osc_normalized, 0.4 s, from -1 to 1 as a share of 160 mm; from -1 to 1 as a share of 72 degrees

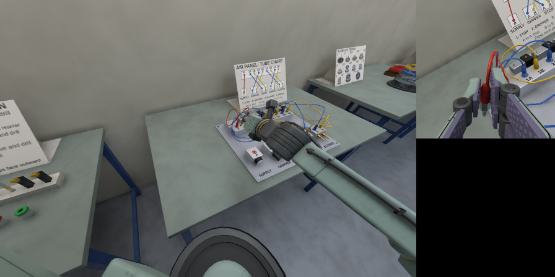R 714 16 1032, 84 40 -36, 28 -90 -34, 11. Base. Camera 234 24 1354, 69 22 -69, 30 -95 0

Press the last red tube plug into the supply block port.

[-0.172, -0.398, -0.260, -0.152, -0.278, 0.054, 0.99, 0.000, 0.000, 0.000]
